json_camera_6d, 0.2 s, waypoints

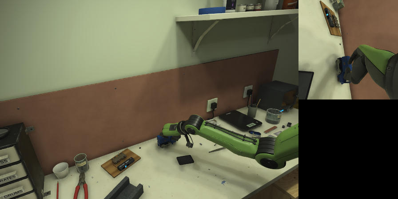R 109 206 952, 10 55 83, -95 -20 24, 5, tips 17 33 107, 18 61 108, 6 43 74, -10 40 66. Camera 652, -6 -91 -40
{"arm": {"position": [0.109, 0.206, 0.952], "rotation": [-0.296, 0.814, -0.500, -0.950, -0.197, 0.242], "gripper": 0.005, "thumb": [0.017, 0.033, 0.107], "index": [0.018, 0.061, 0.108], "middle": [0.006, 0.043, 0.074], "ring": [-0.010, 0.040, 0.066]}}

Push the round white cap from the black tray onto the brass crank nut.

{"arm": {"position": [0.110, 0.200, 0.953], "rotation": [-0.415, 0.737, -0.534, -0.902, -0.254, 0.350], "gripper": 0.005, "thumb": [0.017, 0.033, 0.107], "index": [0.018, 0.060, 0.108], "middle": [0.006, 0.043, 0.074], "ring": [-0.010, 0.040, 0.066]}}
